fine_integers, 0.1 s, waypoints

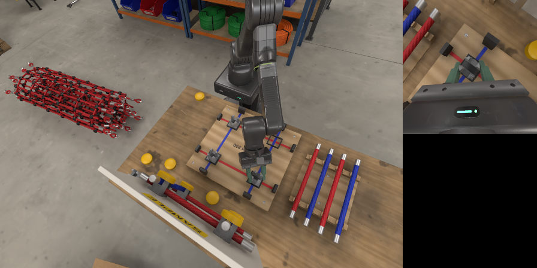R 616 353 49, 38 35 -86, 68 -74 0, 43. Base. Camera 887 381 817, -37 -37 -85, -54 83 -12
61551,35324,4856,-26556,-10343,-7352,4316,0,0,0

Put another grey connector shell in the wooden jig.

61507,35273,4362,-26732,-10226,-7272,6016,-5,-45,1
